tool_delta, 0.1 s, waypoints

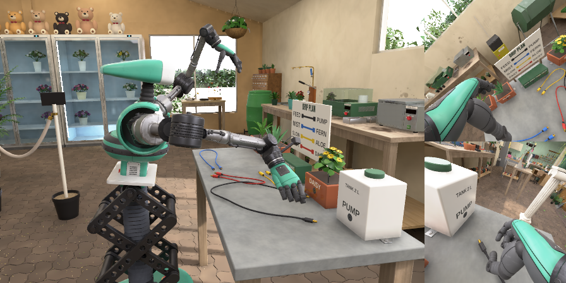R 280 405 918, 35 94 2, 14 -3 -99, 13, tips 17 27 107, 17 67 108, 7 44 74, -10 40 66, -21 39 60. L 82 -37 1542, 0 100 0, -99 0 -14, 96, tips 15 12 123, 21 -106 124, 4 -106 125, -13 -107 122, -28 -104 102. Base. Camera 1324, 0 21 98, 100 2 0

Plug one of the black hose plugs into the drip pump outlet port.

R500499506496502510501t500500500i500500500m500500500r500500500l500500500 L500500499 B500500500
